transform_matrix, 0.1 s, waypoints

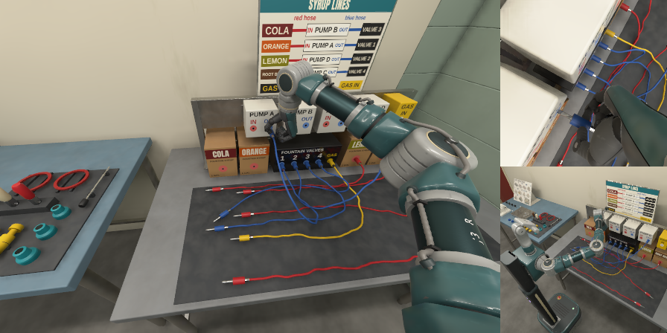R 682 -140 224, 24 61 -76, 5 -78 -62, 4, tips 18 33 106, 19 59 109, 6 45 63, -10 43 56, -22 41 51. Base. Head -6 41. Camera 137 -11 567, 75 -8 -66, -10 -99 0
matrix: 0.970 0.048 0.238 0.682 -0.111 -0.785 0.610 -0.140 0.216 -0.618 -0.756 0.224; gripper: 0.004; thumb: 0.018 0.033 0.106; index: 0.019 0.059 0.109; middle: 0.006 0.045 0.063; ring: -0.010 0.043 0.056; little: -0.022 0.041 0.051
base: 0.000 0.000 0.000
head: -0.104 0.716

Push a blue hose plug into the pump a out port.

matrix: 0.971 0.048 0.235 0.687 -0.109 -0.785 0.610 -0.140 0.213 -0.618 -0.757 0.224; gripper: 0.000; thumb: 0.019 0.055 0.092; index: 0.023 0.036 0.091; little: -0.021 0.041 0.051
base: 0.000 -0.001 0.000
head: -0.103 0.729
